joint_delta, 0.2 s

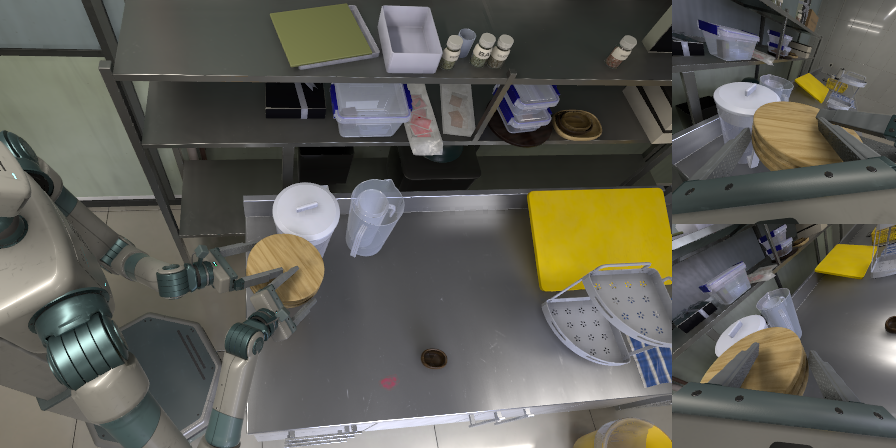R joints -2 42 -10 142 -156 62 58, 538 -252 330, 82 30 -49, 3 -87 -49, 91. L joints 10 -7 -65 121 131 84 66, 497 -131 332, 93 -12 -35, 3 -93 38, 123. Torso joints 922. Camera 249 -605 1523, 35 34 -87, 82 -56 11

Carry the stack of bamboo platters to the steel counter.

R367458599500478437493495 L512518467445567386542495
